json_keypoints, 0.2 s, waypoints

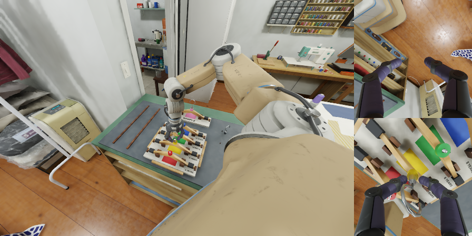R 342 -352 119, 0 0 -100, -42 -91 0, 20, tips 0 -18 146, 0 18 147. L 375 249 228, -1 0 -100, 39 92 0, 41, tips 0 29 146, 0 -29 146. Base. Head -48 43. Camera 72 -63 650, 49 -55 -68, -75 -67 0
{"right": {"points": [341.7, -352.3, 239.2, 350.4, -334.4, 119.2, 333.4, -370.5, 119.2], "thumb": [0.0, -18.4, 145.5], "index": [0.0, 18.1, 146.5]}, "left": {"points": [375.1, 248.4, 347.7, 386.6, 277.0, 227.8, 362.4, 220.7, 227.7], "thumb": [0.0, 29.0, 145.8], "index": [0.0, -28.8, 146.2]}, "base": [0.0, 0.0, 0.000], "head": [-0.842, 0.749]}

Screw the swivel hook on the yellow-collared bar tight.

{"right": {"points": [341.5, -353.1, 239.5, 345.6, -333.5, 119.5, 337.6, -372.6, 119.5], "thumb": [0.0, -18.6, 145.6], "index": [0.0, 17.5, 146.5]}, "left": {"points": [375.2, 248.4, 347.7, 386.7, 277.0, 227.7, 362.5, 220.7, 227.6], "index": [0.0, -29.4, 146.2]}}
